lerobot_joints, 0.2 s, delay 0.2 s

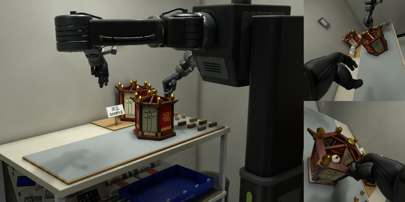R joints 84 45 -106 101 66 -35 23, 534 -106 175, 1 1 -100, 71 71 2, 0, tips 29 55 86, 17 35 53, 5 34 52, -8 32 50, -19 31 46. L joints 91 82 -95 121 89 -49 -2, 449 275 285, 0 0 -100, -76 65 0, 34, tips 13 -16 104, 20 -63 106, 5 -63 105, -8 -34 56, -18 -33 50. Torso joints 822. Base. Camera -704 883 507, 79 -57 -22, -58 -81 0
{"right_j1.pos": 84.0, "right_j2.pos": 44.6, "right_j3.pos": -106.1, "right_j4.pos": 101.4, "right_j5.pos": 66.2, "right_j6.pos": -34.8, "right_j7.pos": 23.4, "right_grip.pos": 0, "right_thumb_x.pos": 29.1, "right_thumb_y.pos": 54.9, "right_thumb_z.pos": 85.7, "right_index_x.pos": 17.0, "right_index_y.pos": 35.3, "right_index_z.pos": 52.7, "right_middle_x.pos": 4.8, "right_middle_y.pos": 33.9, "right_middle_z.pos": 52.4, "right_ring_x.pos": -8.4, "right_ring_y.pos": 31.7, "right_ring_z.pos": 49.6, "right_little_x.pos": -18.7, "right_little_y.pos": 31.5, "right_little_z.pos": 46.1, "left_j1.pos": 91.0, "left_j2.pos": 81.8, "left_j3.pos": -95.1, "left_j4.pos": 121.3, "left_j5.pos": 89.2, "left_j6.pos": -49.4, "left_j7.pos": -1.6, "left_grip.pos": 42, "left_thumb_x.pos": 12.7, "left_thumb_y.pos": -16.3, "left_thumb_z.pos": 104.3, "left_index_x.pos": 19.7, "left_index_y.pos": -62.5, "left_index_z.pos": 105.7, "left_middle_x.pos": 5.0, "left_middle_y.pos": -62.8, "left_middle_z.pos": 105.4, "left_ring_x.pos": -8.4, "left_ring_y.pos": -33.5, "left_ring_z.pos": 55.8, "left_little_x.pos": -17.8, "left_little_y.pos": -32.8, "left_little_z.pos": 50.1, "t1.pos": 821.7, "forward.pos": 0.0, "left.pos": 0.0, "turn_left.pos": 0.0}

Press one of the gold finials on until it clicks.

{"right_j1.pos": 86.8, "right_j2.pos": 44.7, "right_j3.pos": -107.7, "right_j4.pos": 102.5, "right_j5.pos": 68.5, "right_j6.pos": -35.9, "right_j7.pos": 23.5, "right_grip.pos": 0, "right_thumb_x.pos": 28.9, "right_thumb_y.pos": 54.8, "right_thumb_z.pos": 85.4, "right_index_x.pos": 18.0, "right_index_y.pos": 35.3, "right_index_z.pos": 53.8, "right_middle_x.pos": 4.8, "right_middle_y.pos": 33.9, "right_middle_z.pos": 55.4, "right_ring_x.pos": -8.5, "right_ring_y.pos": 31.6, "right_ring_z.pos": 49.8, "right_little_x.pos": -18.4, "right_little_y.pos": 31.2, "right_little_z.pos": 46.0, "left_j1.pos": 91.5, "left_j2.pos": 81.9, "left_j3.pos": -94.7, "left_j4.pos": 121.4, "left_j5.pos": 89.7, "left_j6.pos": -50.1, "left_j7.pos": -1.6, "left_grip.pos": 42, "left_thumb_x.pos": 12.8, "left_thumb_y.pos": -16.4, "left_thumb_z.pos": 104.3, "left_index_x.pos": 19.0, "left_index_y.pos": -62.4, "left_index_z.pos": 105.6, "left_middle_x.pos": 4.8, "left_middle_y.pos": -62.7, "left_middle_z.pos": 105.9, "left_ring_x.pos": -8.5, "left_ring_y.pos": -34.1, "left_ring_z.pos": 55.6, "left_little_x.pos": -17.4, "left_little_y.pos": -32.6, "left_little_z.pos": 50.3, "t1.pos": 817.6, "forward.pos": 0.1, "left.pos": 0.0, "turn_left.pos": 0.0}
